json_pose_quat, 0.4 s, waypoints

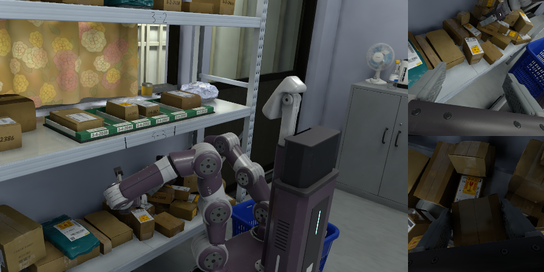R 651 -116 125, 52 36 -78, 51 -86 -6, 78. L 357 275 316, 54 -65 -53, -73 -68 9, 94. Base. Camera -564 1040 956, 60 -74 -31, -76 -64 7
{"right": {"position": [0.651, -0.116, 0.125], "rotation": [0.114, -0.911, -0.241, -0.314], "gripper": 0.078}, "left": {"position": [0.357, 0.275, 0.316], "rotation": [0.228, 0.810, -0.330, 0.428], "gripper": 0.094}, "base": [0.000, 0.000, 0.000]}

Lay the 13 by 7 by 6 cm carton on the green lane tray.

{"right": {"position": [0.650, -0.102, 0.166], "rotation": [0.292, -0.862, -0.166, -0.381], "gripper": 0.068}, "left": {"position": [0.415, 0.229, 0.298], "rotation": [0.408, 0.755, -0.177, 0.482]}}
